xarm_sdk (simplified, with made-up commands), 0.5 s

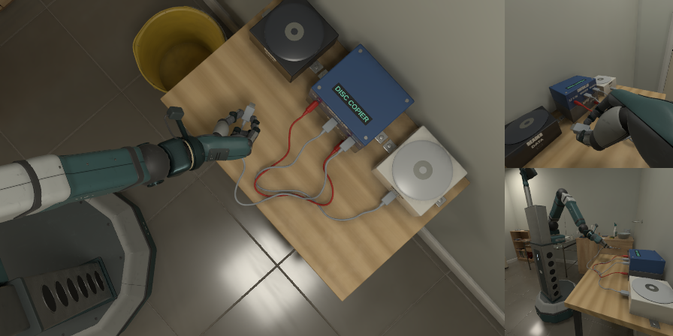R 67 -664 122, 51 -57 -65, -74 -67 0, 4, tips 16 34 124, 15 62 125, 7 45 63. Base. Camera -138 -581 1373, 9 -4 -100, -40 -91 1
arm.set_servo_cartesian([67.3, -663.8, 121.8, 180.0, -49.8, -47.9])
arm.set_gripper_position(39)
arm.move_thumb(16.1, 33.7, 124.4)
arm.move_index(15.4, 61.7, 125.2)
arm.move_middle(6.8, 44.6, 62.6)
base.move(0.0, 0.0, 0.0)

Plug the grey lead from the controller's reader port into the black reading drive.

arm.set_servo_cartesian([67.3, -664.1, 121.6, 180.0, -49.7, -47.9])
arm.set_gripper_position(0)
arm.move_thumb(16.9, 43.8, 121.9)
arm.move_index(17.4, 51.6, 122.2)
arm.move_middle(6.8, 44.7, 63.0)
base.move(150.6, -16.1, -12.6)
